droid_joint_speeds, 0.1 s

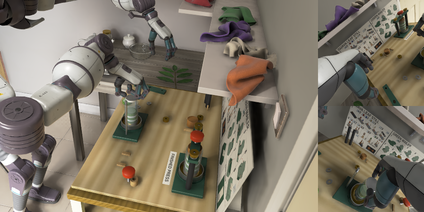R joints 102 32 -85 124 41 -93 87, 623 33 161, 1 1 -100, 100 4 1, 25, tips 25 27 134, 25 89 135, 8 56 79. L joints 97 77 -69 120 70 -60 28, 667 343 231, 2 0 -100, -95 31 -2, 63, tips 21 -16 153, 34 -100 155, 9 -99 155. Torso joints 452. Base. Camera 936 -907 841, -16 80 -58, 97 24 6

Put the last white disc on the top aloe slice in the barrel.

[-0.06, 0.00, -0.03, -0.02, -0.08, 0.04, 0.01, 0.91, 0.000, 0.000, 0.000, 0.000, 0.000, 0.000, 0.000, 0.000, 0.000, 0.00, 0.00, 0.00, 0.00, 0.00, 0.00, 0.00, 0.47, 0.000, 0.000, 0.000, 0.000, 0.000, 0.000, 0.000, 0.000, 0.000, 0.000, 0.000, 0.000, 0.00]
